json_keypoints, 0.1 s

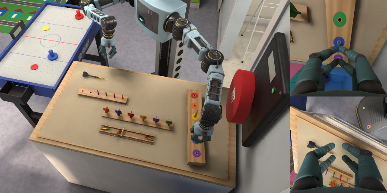R 392 -49 121, 19 0 -98, -88 44 -17, 16, tips 19 -16 131, 19 16 131, -19 16 131, -19 -16 131. L 363 697 123, 1 -3 -100, -73 68 -3, 0, tips 18 7 131, 19 -9 132, -19 -5 130, -19 5 130. Base. Camera 870 920 1142, -37 -46 -81, -78 63 0
{"right": {"points": [368.9, -49.9, 239.0, 408.0, -57.5, 124.4, 376.2, -41.5, 118.2], "thumb": [18.7, -16.3, 131.4], "index": [18.6, 16.0, 131.1], "middle": [-18.6, 16.0, 131.5], "ring": [-18.6, -16.1, 131.3]}, "left": {"points": [361.9, 700.3, 242.7, 356.0, 704.1, 122.4, 370.7, 690.5, 123.0], "thumb": [18.5, 6.9, 131.3], "index": [18.6, -9.2, 131.6], "middle": [-18.6, -5.2, 130.0], "ring": [-18.6, 5.3, 129.9]}, "base": [0.0, 0.0, 0.000]}

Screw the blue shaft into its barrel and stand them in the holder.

{"right": {"points": [369.0, -49.6, 239.1, 408.4, -57.4, 124.5, 376.0, -41.1, 118.2], "thumb": [18.7, -15.5, 131.5], "index": [18.6, 16.1, 131.1], "middle": [-18.6, 16.4, 131.4], "ring": [-18.6, -16.4, 131.4]}, "left": {"points": [369.8, 690.4, 239.5, 368.1, 697.4, 119.3, 371.5, 677.7, 119.8], "thumb": [18.5, -8.2, 124.2], "index": [18.6, 16.0, 117.6], "middle": [-18.6, 13.3, 119.2], "ring": [-18.6, -13.2, 119.1]}, "base": [0.0, 0.2, 0.000]}
